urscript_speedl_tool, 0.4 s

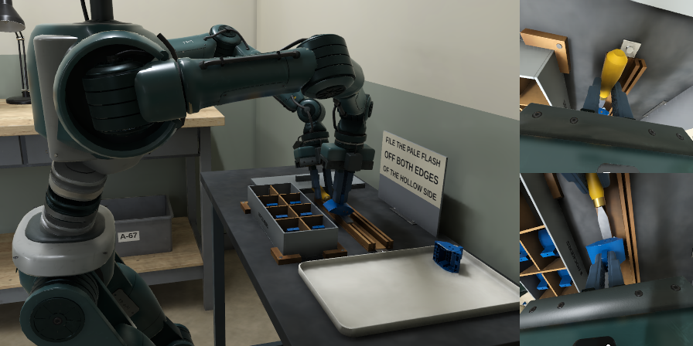R 186 388 1058, -9 100 3, 96 8 25, 7. L 163 418 1162, 15 93 -35, 97 -6 25, 18. Base. Camera 451, 0 30 95, 100 -1 0

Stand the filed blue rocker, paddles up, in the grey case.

speedl(in_tool([-0.057, 0.004, -0.004, 0.45, 0.00, 0.00]), a=5) # right
rq_move(255) # right
speedl(in_tool([0.000, 0.000, 0.000, 0.00, 0.00, 0.00]), a=5) # left
rq_move(255) # left
set_base([0.000, 0.000, 0.000])
